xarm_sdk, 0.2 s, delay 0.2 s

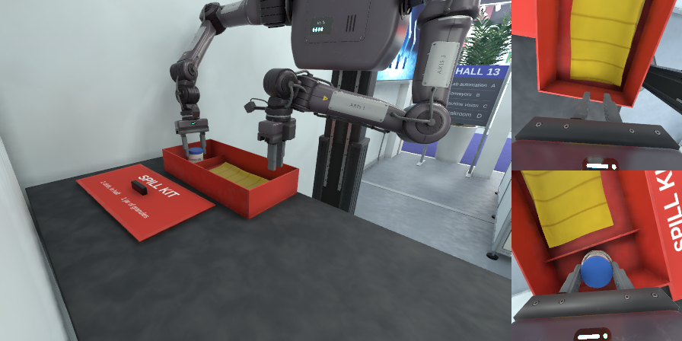R 274 -421 61, 7 18 -98, 94 -35 0, 53. L 300 -52 116, 0 0 -100, -100 1 0, 25. Base. Camera 835 280 354, -74 -55 -38, -61 80 3
right.set_servo_cartesian([274.2, -421.2, 60.9, 179.9, -11.4, 69.4])
right.set_gripper_position(410)
left.set_servo_cartesian([300.4, -51.6, 116.0, -180.0, 0.1, -90.5])
left.set_gripper_position(195)
base.move(0.0, 0.0, 0.0)

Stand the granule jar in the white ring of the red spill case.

right.set_servo_cartesian([274.0, -421.0, 55.4, 179.9, -11.4, 69.4])
right.set_gripper_position(334)
left.set_servo_cartesian([300.4, -51.7, 116.1, -180.0, 0.0, -90.5])
base.move(-0.1, 0.1, 0.0)
